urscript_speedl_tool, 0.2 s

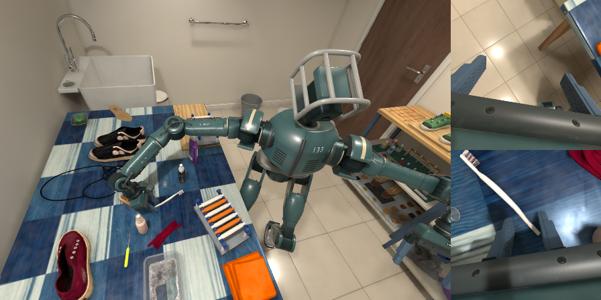R -230 838 487, 49 87 8, 16 0 -99, 36. L 603 579 177, -23 86 -45, -88 1 47, 110. Base. Camera 1594, 7 69 72, 100 -10 0

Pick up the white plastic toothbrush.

speedl(in_tool([-0.001, -0.002, -0.001, 0.00, 0.00, 0.00]), a=5) # right
rq_move(172) # right
speedl(in_tool([0.000, 0.000, 0.000, 0.00, 0.00, 0.00]), a=5) # left
rq_move(0) # left
set_base([0.000, 0.000, 0.00])
